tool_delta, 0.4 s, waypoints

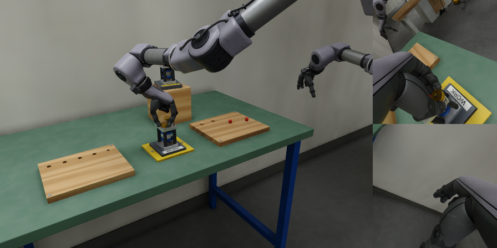R 570 420 1343, 20 97 10, -17 -7 98, 96, tips 15 -12 123, 26 105 124, 5 106 125, -16 106 122, -40 102 103. L -89 394 930, 0 100 0, -97 0 -26, 21, tips 15 -29 125, 22 -64 126, 5 -64 126, -12 -43 56, -28 -40 51. Base. Camera 1365, -1 40 92, 100 3 0

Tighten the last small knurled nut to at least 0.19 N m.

Ri500500500r500500500 L500501500500500460506t500504500i500496500m500496499r500500500l500500500
